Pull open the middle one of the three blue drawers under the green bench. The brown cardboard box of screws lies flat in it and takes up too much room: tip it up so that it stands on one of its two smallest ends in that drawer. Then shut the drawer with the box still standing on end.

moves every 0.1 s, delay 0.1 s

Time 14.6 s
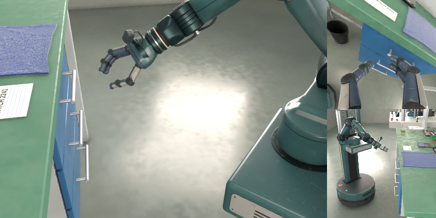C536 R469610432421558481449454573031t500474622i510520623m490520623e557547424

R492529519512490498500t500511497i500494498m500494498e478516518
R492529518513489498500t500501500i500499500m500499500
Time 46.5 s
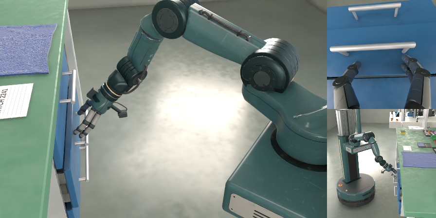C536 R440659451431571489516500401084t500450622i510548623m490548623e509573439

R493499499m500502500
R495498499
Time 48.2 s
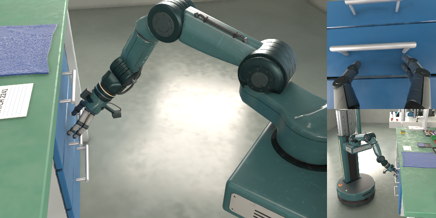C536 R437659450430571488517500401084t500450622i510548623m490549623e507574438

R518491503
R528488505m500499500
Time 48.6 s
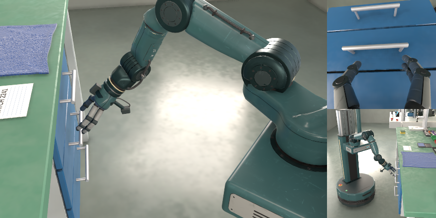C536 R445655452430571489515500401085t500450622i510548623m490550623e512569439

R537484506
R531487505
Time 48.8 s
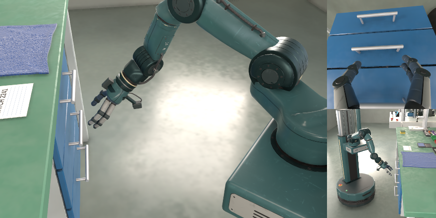C536 R454651453430571490515500401084t500450622i510548623m490549623e518564441

R522491504
R514494502
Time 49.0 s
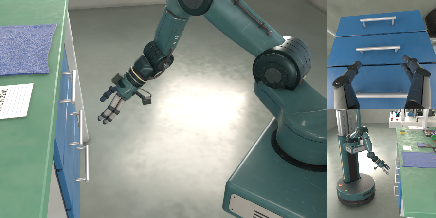C536 R461649455430571490515500401084t500450622i510548623m490549623e525559443

R507497500
hold
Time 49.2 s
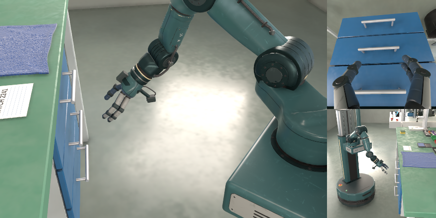C536 R462648455430571489515500401084t500450622i510548623m490549623e526559443

hold
hold
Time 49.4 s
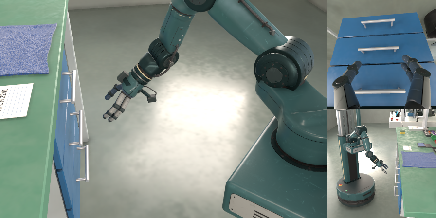C536 R462648455430571489515500401084t500450622i510548623m490549623e526558443

R501499500
hold
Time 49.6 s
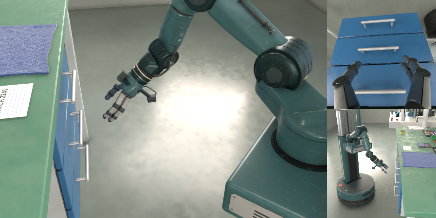C536 R462648455430571489515500401084t500450622i510548623m490549623e526558443

hold
hold
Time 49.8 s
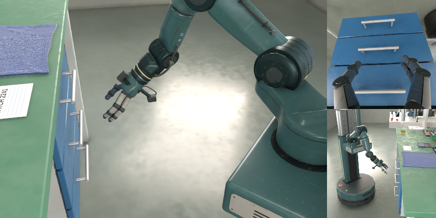C536 R463648455430571489515500401084t500450622i510548623m490549623e526558443

hold
hold
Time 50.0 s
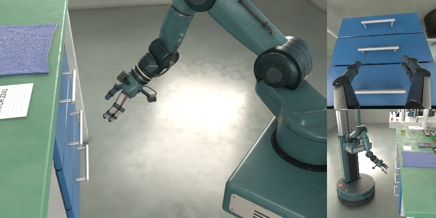C536 R463648455430571489515500401084t500450622i510548623m490549623e526558443

done
